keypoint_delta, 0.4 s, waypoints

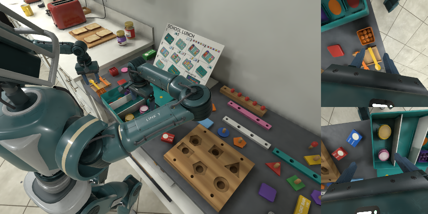R -104 601 571, -1 100 0, -76 0 65, 110. L -412 639 788, -1 100 0, -99 -1 -17, 52. Base. Camera 730, -3 74 67, 100 3 0

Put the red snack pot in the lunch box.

R500500500 L508503522491499492510499506 B500500500
